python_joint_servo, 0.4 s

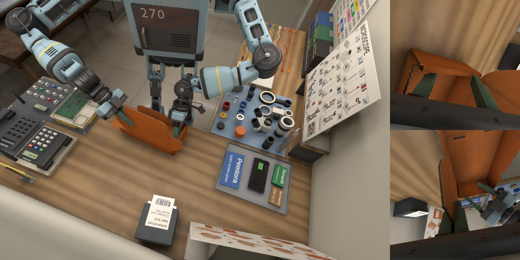R joints 75 46 -84 104 82 -38 -17, 477 -86 948, 25 66 -71, -94 35 -1, 3. L joints 81 28 -107 106 27 -66 1, 471 84 858, 57 -9 -81, 81 -12 58, 63. Torso joints 508. Base. Camera 907 142 1612, -53 2 -85, -7 100 7
right.servo_j([1.307, 0.796, -1.471, 1.817, 1.427, -0.671, -0.298])
right.gripper.move(0.003)
left.servo_j([1.409, 0.493, -1.875, 1.854, 0.471, -1.154, 0.019])
left.gripper.move(0.063)
torso.move(0.508)
base.move(0.000, 0.000, 0.000)

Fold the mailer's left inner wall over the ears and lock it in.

right.servo_j([1.308, 0.793, -1.470, 1.805, 1.463, -0.686, -0.335])
right.gripper.move(0.000)
left.servo_j([1.418, 0.476, -1.849, 1.860, 0.523, -1.206, 0.040])
left.gripper.move(0.062)
base.move(0.000, 0.000, 0.001)
